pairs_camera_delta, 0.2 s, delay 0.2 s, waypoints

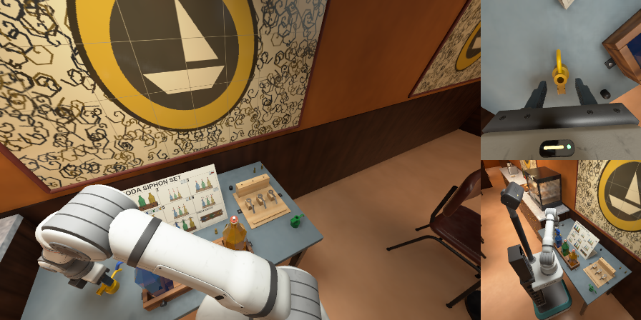R -498 432 639, -1 76 65, 97 16 -18, 54. Base. Camera 1578, 0 -76 -65

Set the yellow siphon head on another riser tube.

position x=+0 y=+30 z=+24 | base forward=+0 left=+0 turn_left=+0.0
